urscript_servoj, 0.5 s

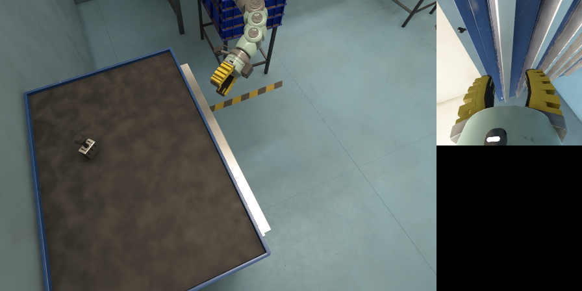R joints -107 -10 -20 27 -111 -21 8, 345 198 174, 82 45 -35, -31 -16 -94, 51. Torso joints 741. Camera 550 691 820, -17 -42 -89, -92 40 -2
servoj([-1.8654, -0.1746, -0.3512, 0.4696, -1.9319, -0.3665, 0.1466])
rq_move(105)
set_torso([0.741])

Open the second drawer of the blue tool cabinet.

servoj([-1.8728, -0.1756, -0.3595, 0.4740, -1.9401, -0.3649, 0.1361])
rq_move(109)
set_torso([0.693])
